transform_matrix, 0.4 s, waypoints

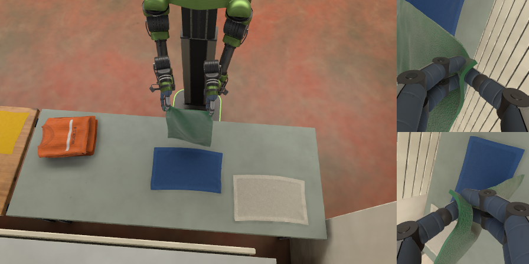R 568 -121 1302, 57 0 -82, -74 -42 -52, 0, tips 0 -5 141, 12 6 144, -12 8 145. L 571 114 1303, 57 0 -82, 80 20 56, 0, tips 0 6 145, 12 -5 147, -12 -5 147. Base. Camera 1263 92 2599, -40 -2 -91, -9 100 2
right matrix: 0.345 -0.742 0.575 0.568 -0.907 -0.422 -0.001 -0.121 0.243 -0.521 -0.818 1.302; gripper: 0.000; thumb: 0.000 -0.005 0.141; index: 0.012 0.006 0.144; middle: -0.012 0.008 0.145
left matrix: -0.163 0.803 0.574 0.571 0.980 0.201 -0.004 0.114 -0.118 0.561 -0.819 1.303; gripper: 0.000; thumb: 0.000 0.006 0.145; index: 0.012 -0.005 0.147; middle: -0.012 -0.005 0.147
base: 0.000 0.000 0.000

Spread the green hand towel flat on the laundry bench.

right matrix: 0.345 -0.742 0.575 0.568 -0.907 -0.422 -0.001 -0.121 0.243 -0.521 -0.818 1.303; thumb: 0.000 0.010 0.132; index: 0.012 -0.007 0.137; middle: -0.012 -0.007 0.137
left matrix: -0.163 0.802 0.574 0.570 0.980 0.201 -0.004 0.115 -0.118 0.562 -0.819 1.303; thumb: 0.000 -0.020 0.129; index: 0.012 0.016 0.135; middle: -0.012 0.016 0.135
base: -0.020 -0.124 -0.001
